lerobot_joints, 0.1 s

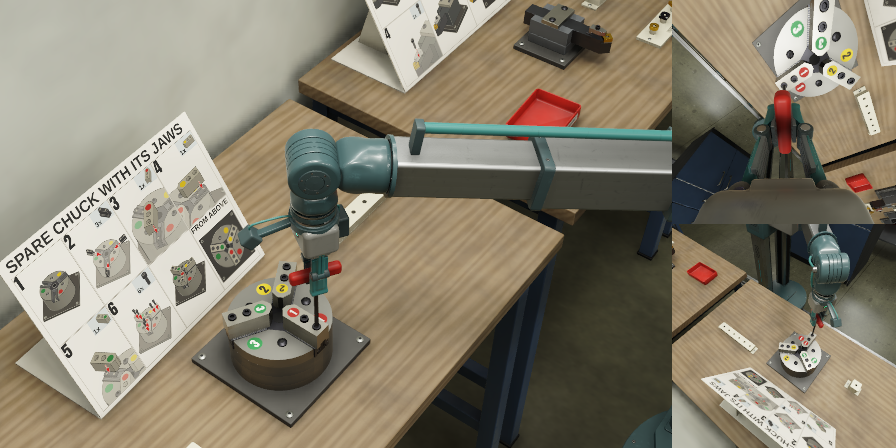R joints 47 98 177 176 0 -97 165, 602 -587 236, 0 0 -100, -53 -85 0, 14. Torso joints 687. Base. Camera 1376 56 1390, -55 -43 -72, -61 79 -1
{"j1.pos": 46.8, "j2.pos": 97.5, "j3.pos": 176.5, "j4.pos": 175.8, "j5.pos": 0.1, "j6.pos": -97.4, "j7.pos": 165.3, "grip.pos": 14, "t1.pos": 686.9, "forward.pos": 0.0, "left.pos": 0.0, "turn_left.pos": 0.0}

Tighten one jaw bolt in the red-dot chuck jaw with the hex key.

{"j1.pos": 46.8, "j2.pos": 97.6, "j3.pos": 176.7, "j4.pos": 176.0, "j5.pos": 0.2, "j6.pos": -97.6, "j7.pos": 132.3, "grip.pos": 0, "t1.pos": 687.0, "forward.pos": 0.0, "left.pos": 0.0, "turn_left.pos": 0.0}
